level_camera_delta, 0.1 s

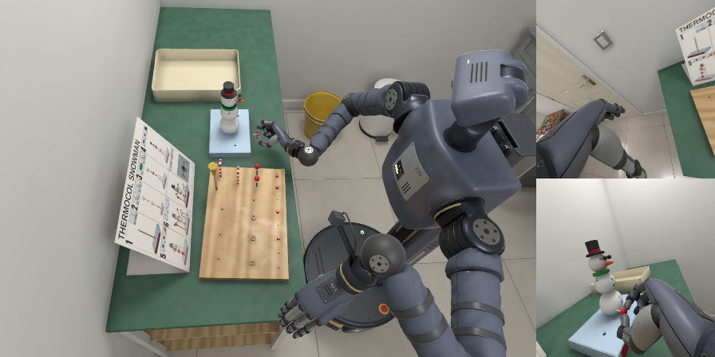R 30 996 837, -89 45 13, -5 -37 93, 1, tips 17 34 107, 19 56 108, 7 44 68, -10 42 60, -21 40 54. L 139 740 170, 0 100 0, 88 0 48, 96, tips 15 12 123, 21 -106 124, 4 -106 125, -13 -107 122, -28 -104 102. Base. Camera 1090, 6 84 54, 100 -7 0

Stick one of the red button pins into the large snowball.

R487521546493508503499t500501499i500497498m500500500r500500500l500500500 L500500500
